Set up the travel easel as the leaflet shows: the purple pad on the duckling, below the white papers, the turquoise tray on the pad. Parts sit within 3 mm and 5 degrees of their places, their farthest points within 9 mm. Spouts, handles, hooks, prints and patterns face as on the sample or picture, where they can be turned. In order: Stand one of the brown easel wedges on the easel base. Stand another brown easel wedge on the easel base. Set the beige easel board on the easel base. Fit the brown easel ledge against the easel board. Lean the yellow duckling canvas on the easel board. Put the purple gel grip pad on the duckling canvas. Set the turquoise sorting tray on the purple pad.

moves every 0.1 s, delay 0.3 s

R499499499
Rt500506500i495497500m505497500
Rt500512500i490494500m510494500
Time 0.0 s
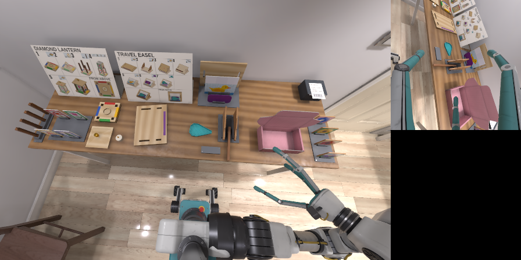C569 R573647270450555567563470571175t500404700i583548700m417548700e637688202

Rt500512500i490494500m510494500
Rt500511500i491495500m509495500
Rt500511500i490495500m510495500
Rt500511500i490495500m510495500
Rt500511500i491495500m509495500
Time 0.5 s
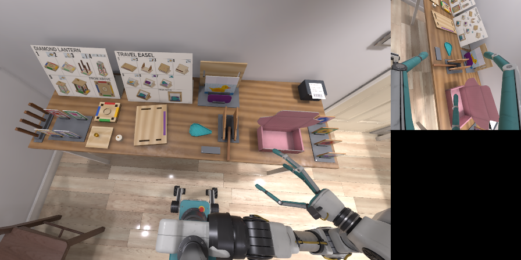C569 R573647270450555567563470571155t500417700i573542700m427542700e637689202

Rt500511500i491494500m509494500
Rt500511500i491494500m509494500
Rt500511500i490494500m510494500
Rt500511500i490494500m510495500
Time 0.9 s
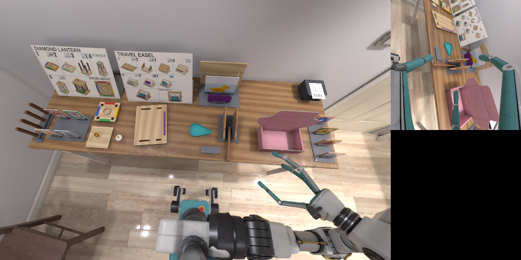C569 R573647270450555567563470571127t500431700i561536700m439536700e637689202

Rt500511500i490494500m510494500
Rt500511500i490494500m510494500
Rt500512500i490494500m510494500
Rt500512500i490494500m510494500
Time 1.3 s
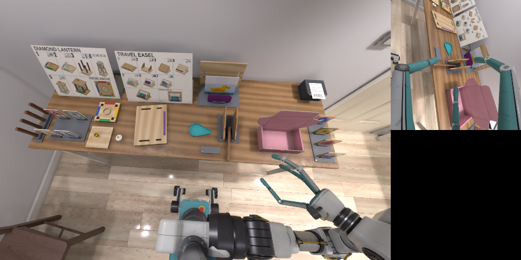C569 R573647270450555567563470571098t500445700i548528700m452528700e637689202

Rt500512500i489494500m510494500
Rt500512500i489494500m511494500
Rt500513500i489494500m511494500
Rt500506500i490495500m510494500
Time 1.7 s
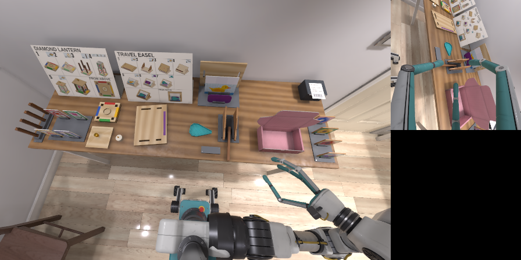C569 R573647270450555567563470571069t500461700i536520700m464521700e637689202

Rt500505500i495497500m505497500
Rt500504499i497498499m503498499
Rt500510498i491495497m509495497
Rt500500499i499500500m501499500
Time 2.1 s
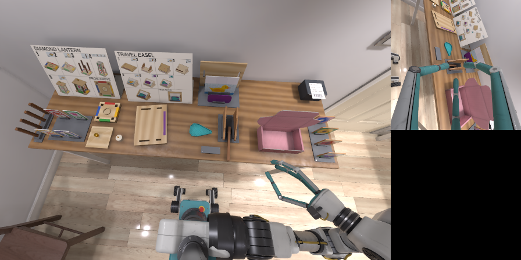C569 R573647270450555567563470571040t500474700i523513700m477513700e637688202

Rt500497501m499501501
hold
hold
Ri501500500
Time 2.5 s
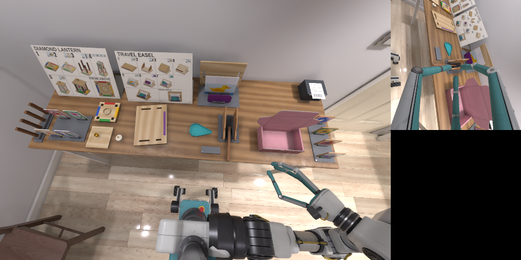C569 R573647270450555567563470571029t500479698i518511699m482510699e637688202

hold
R497498498
R497497498
hold
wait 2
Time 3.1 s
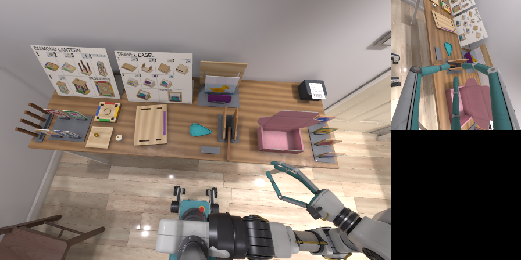C569 R573647270450555567563470571036t500475700i521512700m479512700e637688202

hold
R498497498
R498493498e498501505
R499488498e498497508
R499483498501500500500e498492508
R499480498e498488506
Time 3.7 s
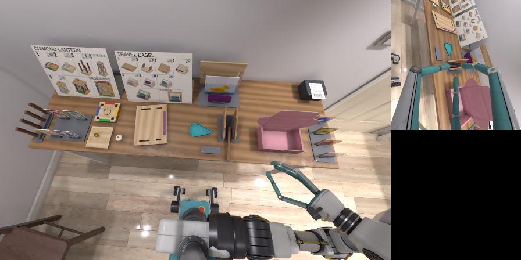C569 R573646270450555567563470571036t500475700i521512700m479512700e637688203

R498476498e499483505
R498472498e500478505
R498469498e500475505
R499470499e499476503
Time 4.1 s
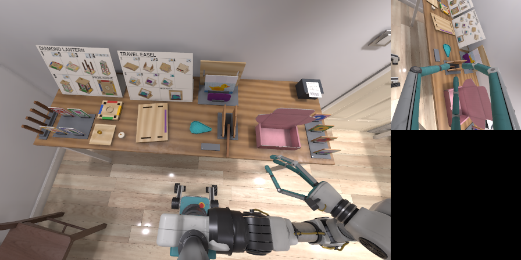C569 R573646278450554568563470571036t500475700i521512700m479512700e638689213

R499471499e498477501
R499472499e498478500
R499474499e497480500
R498474500e497481500
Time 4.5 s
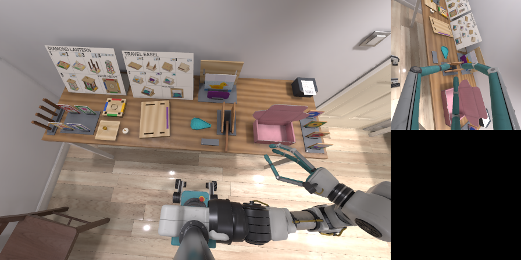C569 R574646288450554568563470571036t500475700i521512700m479512700e639688225

R498474499e497480500
R498474499e497481501
R499475499e497482501
R499476500e497482501
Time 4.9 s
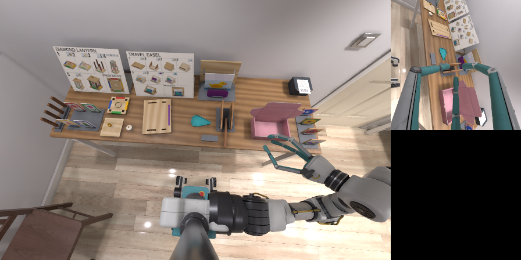C569 R574646297450554568563470571036t500475700i521512700m479512700e639688234

R499476500e497482501
R498475499e497482501
R498475499e497481501
R498475499e497481501
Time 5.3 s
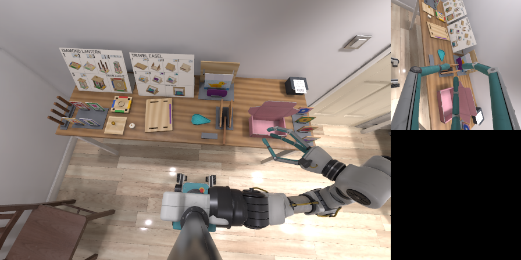C569 R575646304450554568563470571036t500475700i521512700m479512700e640689241

R498477500e496483501
R499475500e497481502
R499476499e497483502
R499477499e497484502
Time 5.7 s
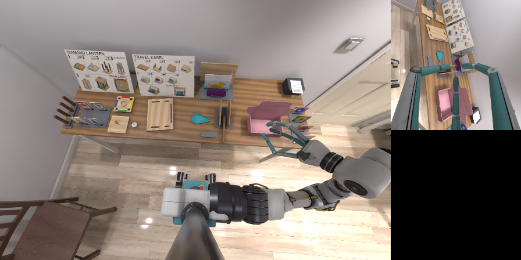C569 R575646309450554568563470571036t500475700i521512700m479512700e640689246

R498478499e497484502
R498478500e497485503
R498479500e496485503
R499478500e496485503
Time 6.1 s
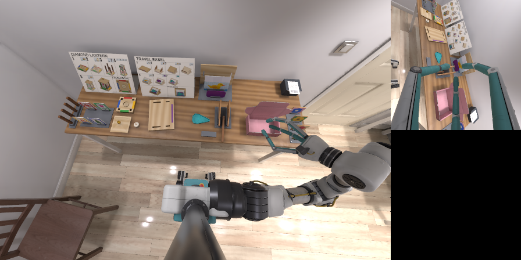C569 R575646312450554568563470571036t500475700i521512700m479512700e639689250

R499478499e496484503
R498477499e497483503
R498477499e497483503
R498477499e497483503
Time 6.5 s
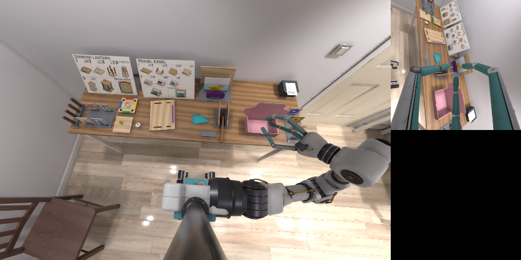C568 R575646315450554568563470571036t500475700i521512700m479512700e639689253

R499478499e496484503
R499477499e497483504
R498479499e496485504
R498477499500500500500e497483504
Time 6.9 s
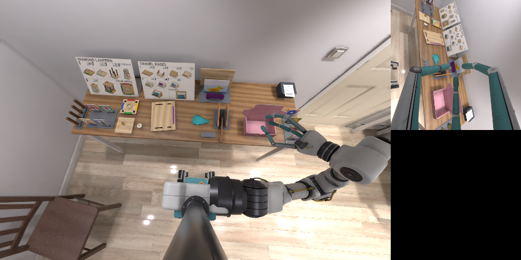C568 R575646316450554568563470571036t500475700i521512700m479512700e639689255

R498478499e496484504
R498477499e496483505
R498477499e496483505
R498476499e496483506
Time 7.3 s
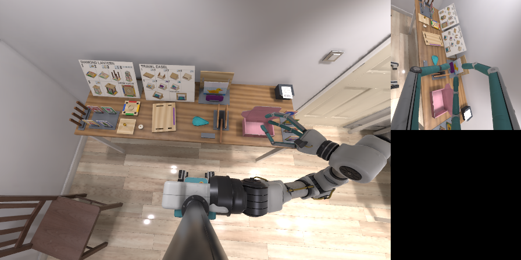C569 R575646317450554567563470571036t500475700i521512700m479512700e639690257

R498476499e496483506
R499478499e495485507
R498481499e494489507
R498485499e493493507
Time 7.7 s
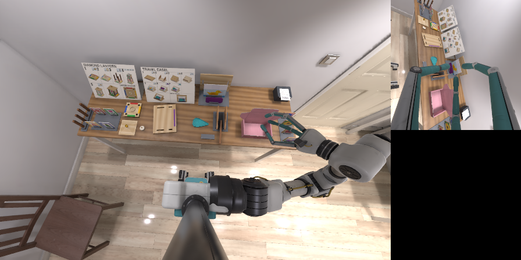C568 R575646318450554568563470571036t500475700i521512700m479512700e638690259

R498490499e493497507
Re494502506
hold
hold
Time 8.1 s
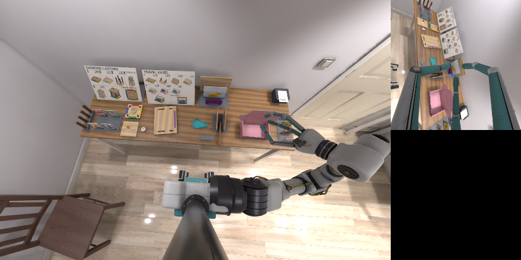C568 R575648318450554568563470571036t500475700i521512700m479512700e637692261

hold
B500501501
B502507510
B505517525
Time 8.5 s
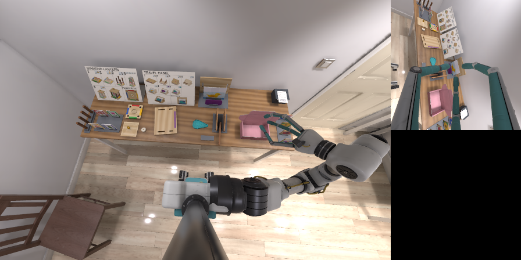C569 R575649318450554567563470571036t500475700i521512700m479512700e636693262

B509529541
R490497503499500499500 B511538554
B512545563
B512547567
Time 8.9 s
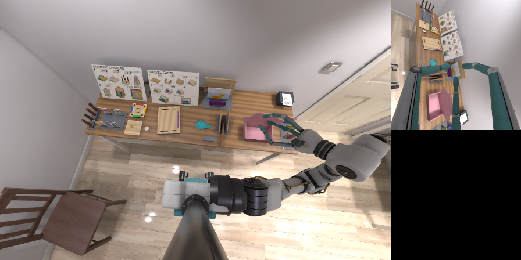C568 R572649318450554568564470571036t500475700i521512700m479512700e631692264

B513545566
B512540560
B510533550
B507524537
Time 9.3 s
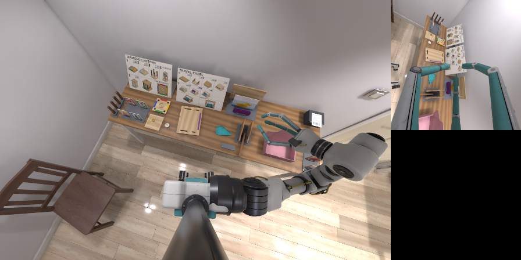C569 R573648318450555567563470572036t500475700i521512700m479512700e636691261

B504513522
hold
hold
hold
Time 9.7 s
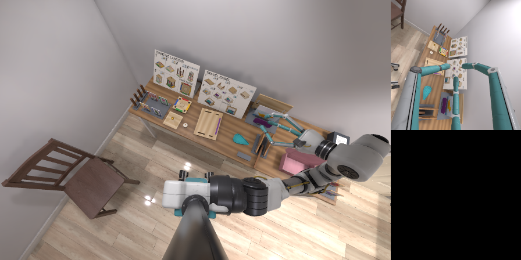C569 R578648317450555567563470571036t500475700i521512700m479512700e640694261

hold
hold
hold
hold
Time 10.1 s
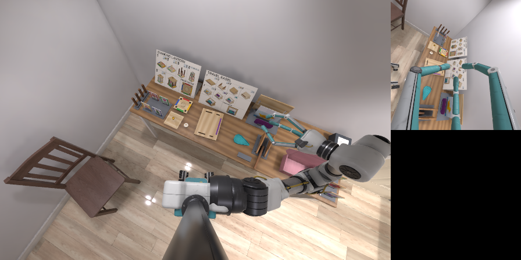C568 R577649318450554567564471571036t500475700i521512700m479512700e636694262

hold
hold
hold
hold
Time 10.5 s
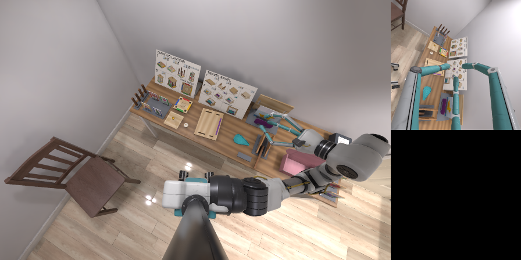C568 R575648318450555567563470571036t500475700i521512700m479512700e637692262

hold
R498500498497503499500e504496490
R497502497492507499500
R497505496484513498500
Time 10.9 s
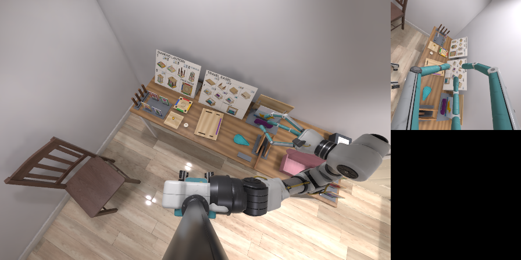C569 R575648318450555567563470571036t500475700i521512700m479512700e637693262

R496508495477518497500
R496510496473522495500
R496511497471524495500
R496512497471526495500
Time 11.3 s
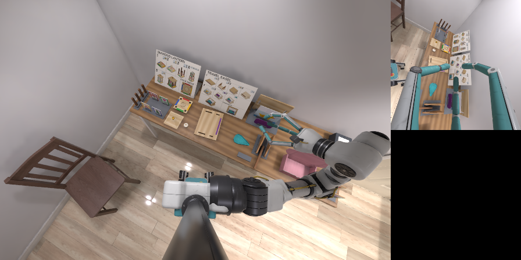C568 R576651317460567563572480566036t500475700i521512700m479512700e642680255

R496513497472528494500
R497514498473529493500
R497514498475530492500
R498515499477530490500e482423504
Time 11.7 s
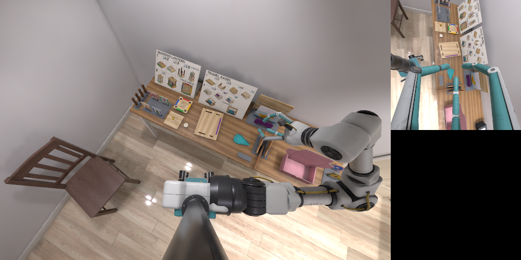C568 R576657315482588544589495545036t500475700i521512700m479512700e646649247

R498516499479531489500
R499517500480532488500
R499518500482534488500
R501519499485535488500
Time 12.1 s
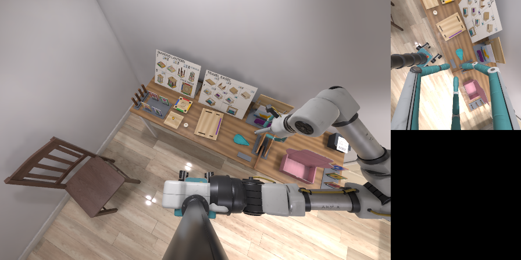C568 R578664313505598518599493512036t500475700i521512700m479512700e640617247

R502520499487535488500
R504521498490536489500
R505522498492537490500
R506523498494539491500
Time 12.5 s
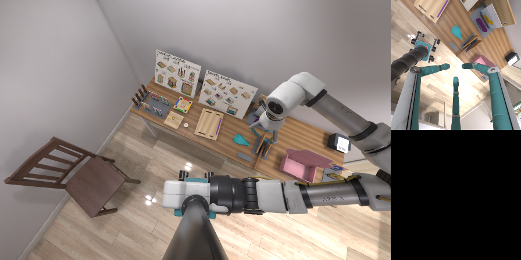C569 R580671311522597492594477473036t500475700i521512700m479512700e628596256

R507523498496539492500e495499517
R509524498498539495500e504507509
R511526498500539497500e512514500
R513527497502540499500
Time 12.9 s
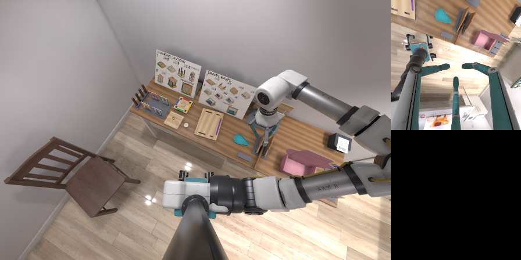C569 R583679309524593472569463437036t500475700i521512700m479512700e622590264

R514527497503540501500
R514527497505540503500
R515527497506539505500
R515528497506539506500
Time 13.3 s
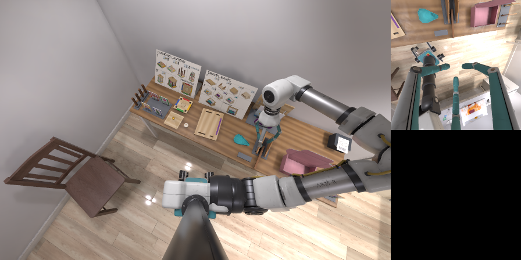C569 R586689308510593464531463412036t500475700i521512700m479512700e626595263

R516529497507539507500
R516530498507538508500e523546450
R515530499507538508500e512531449
R515531499507538508500e501512451
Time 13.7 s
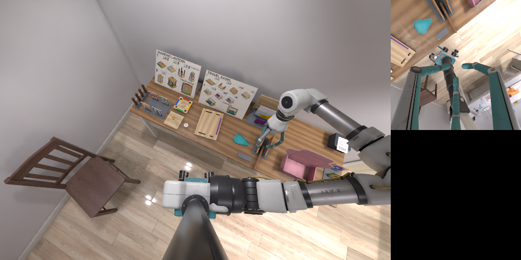C569 R591699308487595472488470405036t500475700i521512700m479512700e637609250

R515533499507538508500e494499453
R517535500507538509500e491494458
R519537500507538509500
R521540501507539509500
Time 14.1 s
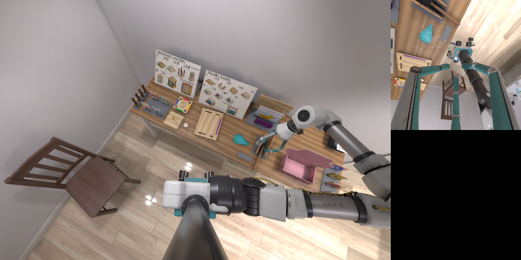C569 R595710310467594491449474418036t500475700i521512700m479512700e638616233

R521543502507539508500
R522547505508539508500
R523551507508539507500
R524556510509538505500
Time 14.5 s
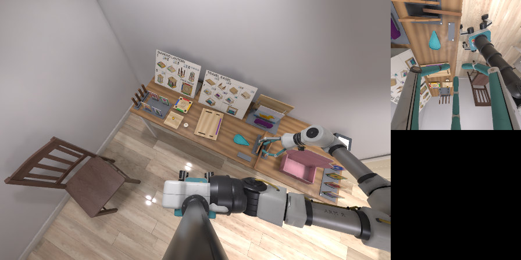C568 R601724313458589516420472447036t500475700i521512700m479512700e636616222

R524560512509537503500
R522562515509535498500
R520562517508533493500
R516561520507532486500
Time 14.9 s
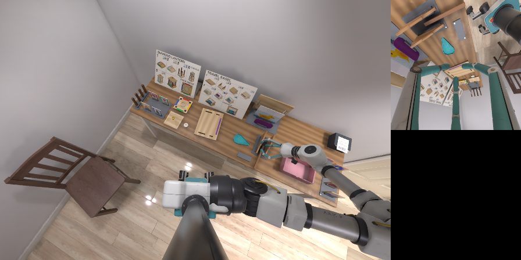C568 R610743318465583544407468485036t500475700i521512700m479512700e638624218

R513558522505532481500
R509552520504528479500
R506544517502524480500
R504531512501517484500
